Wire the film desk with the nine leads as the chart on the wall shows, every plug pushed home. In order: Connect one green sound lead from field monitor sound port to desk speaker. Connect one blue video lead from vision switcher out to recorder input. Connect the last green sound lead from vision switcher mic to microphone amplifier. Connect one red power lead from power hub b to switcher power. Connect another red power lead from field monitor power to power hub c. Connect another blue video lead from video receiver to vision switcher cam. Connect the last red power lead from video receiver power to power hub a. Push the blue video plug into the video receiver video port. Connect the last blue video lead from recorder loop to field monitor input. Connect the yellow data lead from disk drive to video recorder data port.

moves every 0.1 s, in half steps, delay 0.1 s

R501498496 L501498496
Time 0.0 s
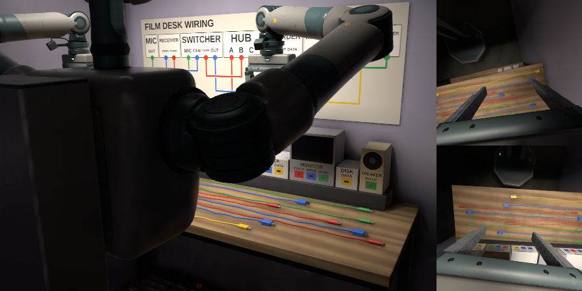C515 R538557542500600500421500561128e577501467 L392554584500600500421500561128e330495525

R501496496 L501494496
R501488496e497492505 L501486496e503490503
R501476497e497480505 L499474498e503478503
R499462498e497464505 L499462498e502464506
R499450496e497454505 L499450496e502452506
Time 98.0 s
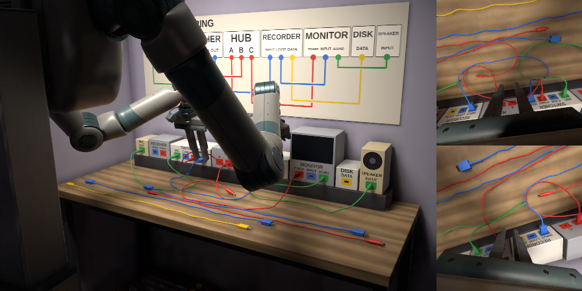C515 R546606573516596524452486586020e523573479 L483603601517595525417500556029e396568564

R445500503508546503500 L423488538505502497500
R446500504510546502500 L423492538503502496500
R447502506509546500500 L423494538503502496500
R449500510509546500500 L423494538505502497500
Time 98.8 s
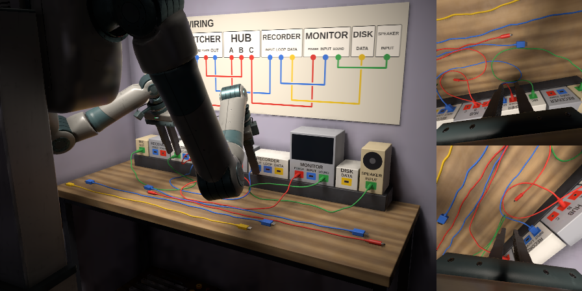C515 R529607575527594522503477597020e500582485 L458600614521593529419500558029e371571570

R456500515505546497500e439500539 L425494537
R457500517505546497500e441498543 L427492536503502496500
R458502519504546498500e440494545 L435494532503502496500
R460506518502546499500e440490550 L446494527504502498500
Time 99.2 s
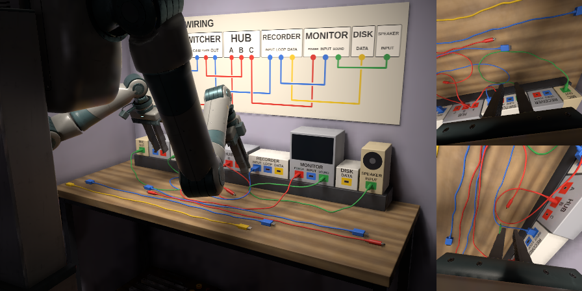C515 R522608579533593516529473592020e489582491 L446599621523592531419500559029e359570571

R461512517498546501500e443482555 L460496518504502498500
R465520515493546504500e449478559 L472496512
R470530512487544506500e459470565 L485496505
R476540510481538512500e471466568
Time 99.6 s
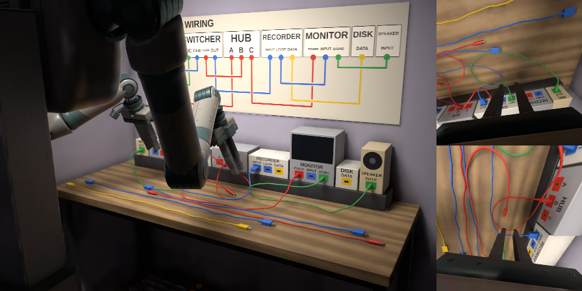C515 R515610582535593505553476581020e479580499 L439599625525591532420501560029e350569571

R482548504476532519500e487462569
R487552500475524521500
R495544498478516520500 L501498497
R496532497486510516500
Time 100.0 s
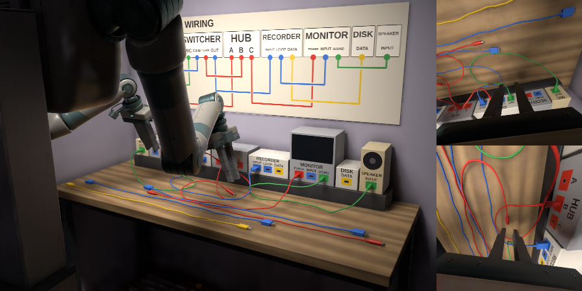C515 R512619583525596486569493572020e476575511 L438599625525591532420501560029e350569571

R498516496491506509500
hold
hold
R501498497
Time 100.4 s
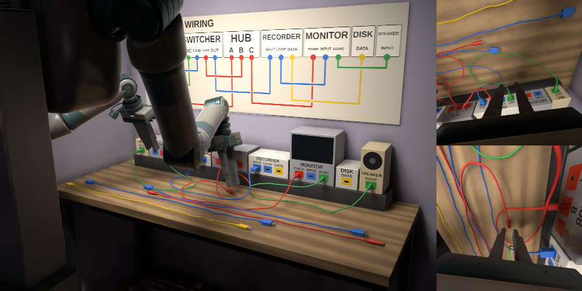C515 R512622583519596479572500569020e477571515 L438599625525591532420501560029e350569571

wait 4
R502498495 L504498496
R504498494
L504498496
hold
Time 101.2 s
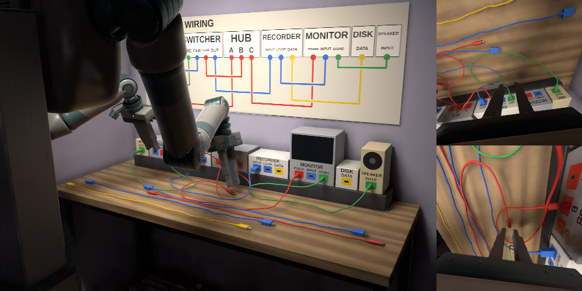C515 R512622583519596480572500570020e477571515 L439599625525591532420501560029e350570571

hold
hold
R497500499504496503500
R496500502508490507500
R491504504513482513500
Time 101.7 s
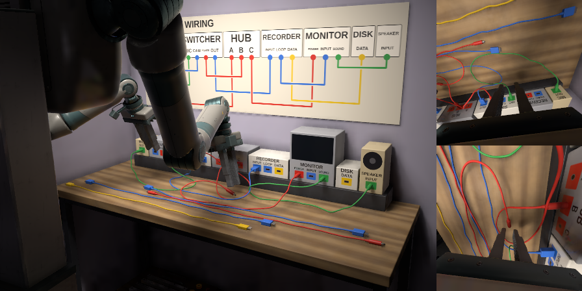C515 R512622583519596481571500570020e477572515 L439599625525591532420501560029e350570571

R487506504517476521500
R485508505519472524500
R484508508520470526500
R486514507518474522500
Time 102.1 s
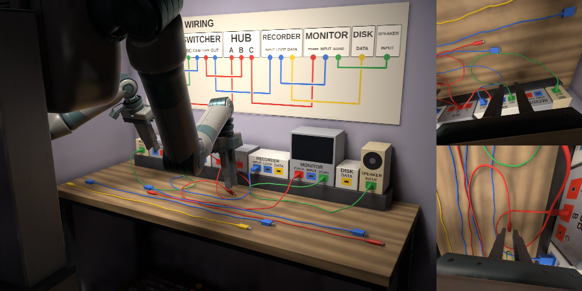C515 R510624584510599492560500580020e477574511 L439599625525591532420501560029e350570571

R489518505513480518500
R494524501508488512500
R497526499
hold
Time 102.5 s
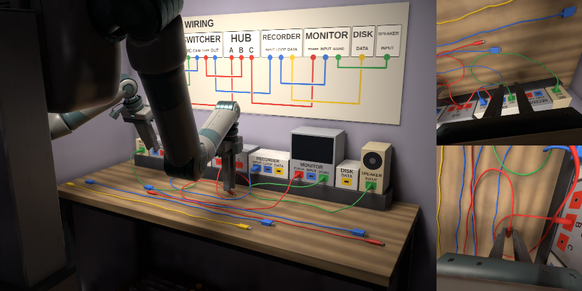C515 R508627585500600500551500586020e478576507 L439599625525591532420501560029e350570571

R499508498
hold
hold
hold
R501498497500500500480
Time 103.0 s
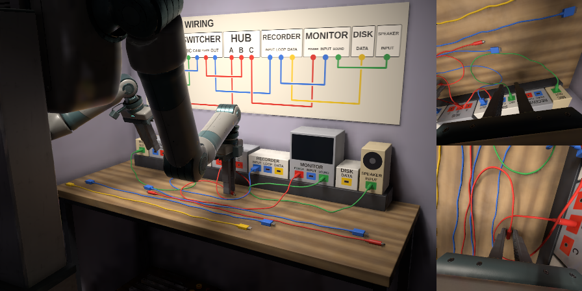C515 R508629585500600500551500586020e478577507 L439599625525591532420501560029e350570571

hold
hold
hold
R501496497
R501482497499496498500
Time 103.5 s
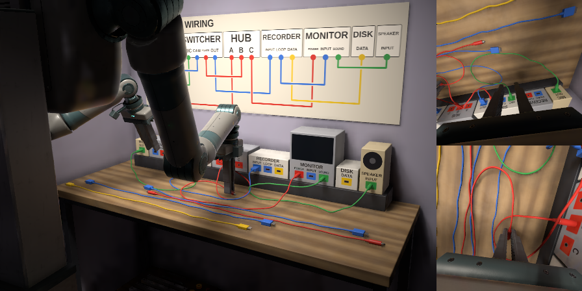C515 R508629585500600500551500586010e478577507 L439599625525591532420501560029e350570571

R501464497497490495500
R500440500496478491500
R501426502495470489500e527484518
R502428504495462489500
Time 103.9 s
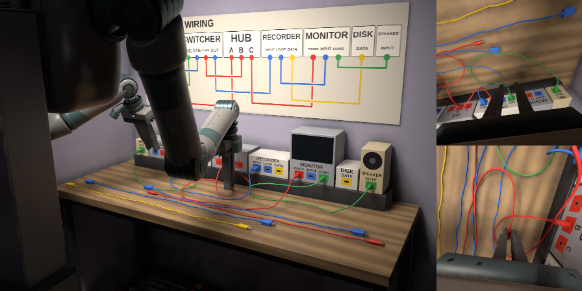C515 R508624585502600499546500589010e479576507 L439599625525591532420500560029e350570571

R504442507495456489500
R502458508496454488500
R503466510497454490500
R501472511499454489500
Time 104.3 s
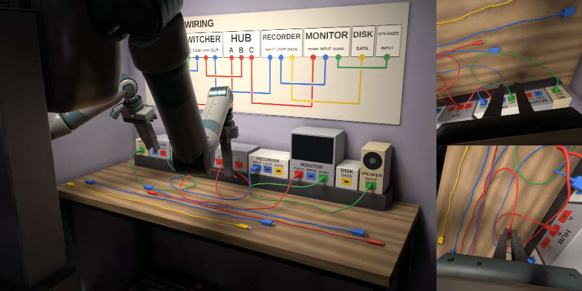C515 R508614587510599498523500597010e484574509 L439599625525591532420501560029e350569571

R502476513500454491500
R502480513500452491500
R502482513500452491500
R502484513502452490500
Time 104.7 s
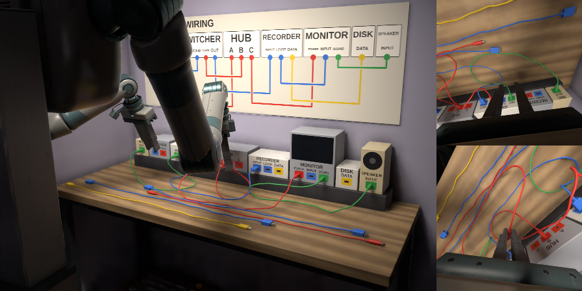C515 R509610589516599501496500600010e488573509 L439599625525591532420501560029e350569571

R502486513503454492500
R500488513505454491500
R502488513505454491500
R500490513505452491500
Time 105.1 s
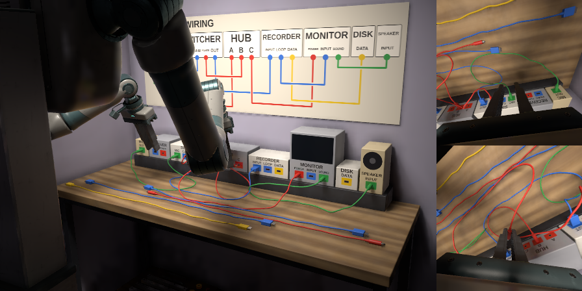C515 R509608592521598507468500595010e493573508 L439599625525591532420501560029e350569571

R502492513505452491500e541498484
R502494513507452492500
R503496514507454492500
R503500514508454494500
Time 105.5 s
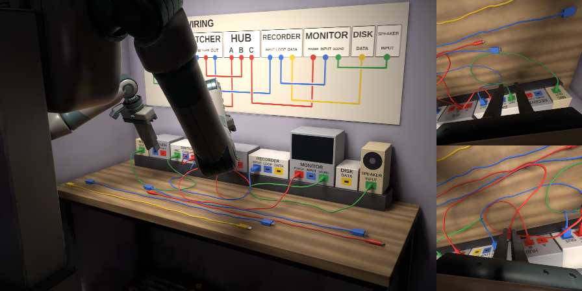C515 R509606594523596516443500582010e499573505 L439599625525591532420501560029e350570571

R504506518506454495500
R508516521506460495500
R512524523505466497500
R514530524504476498500
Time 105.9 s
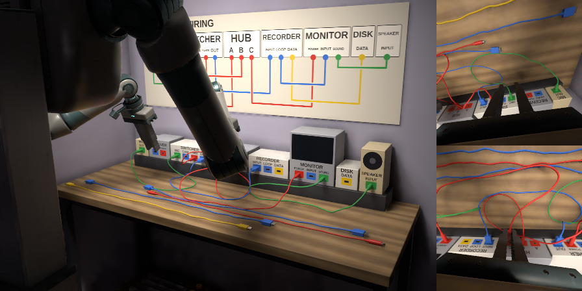C515 R510608598521594525423500564010e505573501 L439599625525591532420500560029e350570571

R515530522503484501500
R509520513
hold
R500502500
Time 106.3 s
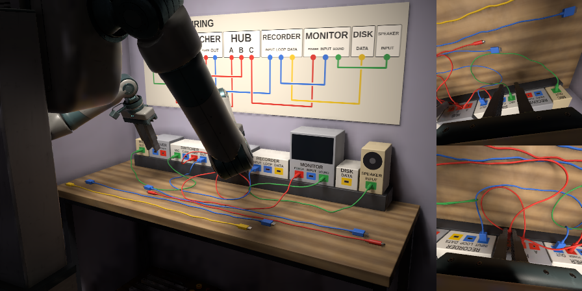C515 R512613602518594529416499555010e507572500 L439599625525591532420500560029e350570571

hold
hold
hold
R499498498499498498500
hold
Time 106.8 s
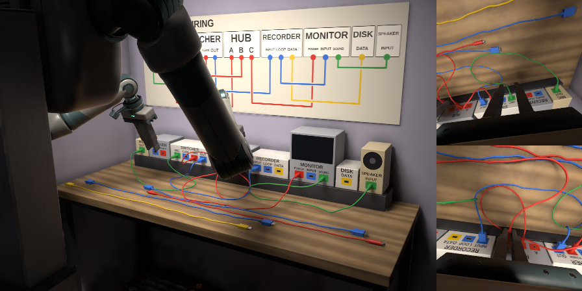C515 R512613602518594529416499555010e507572500 L439599625525591532420500560029e350570571

R504498503503500496500
R506498508506500495500
R509498513
R512498516
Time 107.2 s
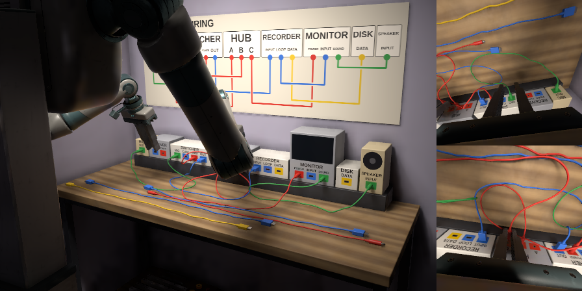C515 R513613603520593530416500554010e507572500 L439599625525591532420500560029e350570571

R513498518
R513498518502500499500
R513498518
R515498522
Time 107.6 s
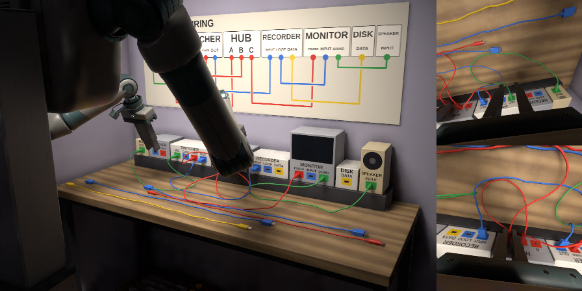C515 R514613605521593531416501554010e508571502 L439599625525591532420500560029e350569571

R517498525
R518498527
R515498522
R514498520
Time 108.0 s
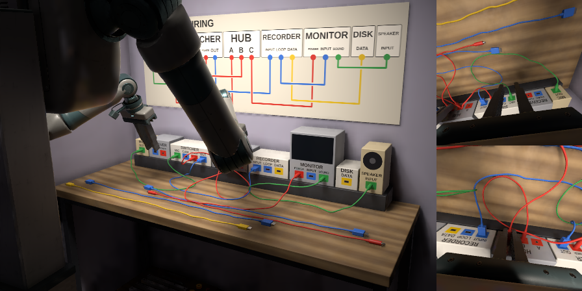C515 R515613607520593530416501554010e508570504 L439599624525591533420500560029e350569571

R508498512
R504498504
R504498503
hold
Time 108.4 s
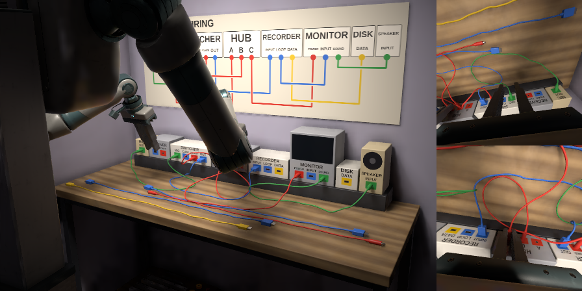C515 R515613607520593530416501554010e508570504 L439599624525591532420500560029e351569571

hold
hold
R504498504502500499519
hold
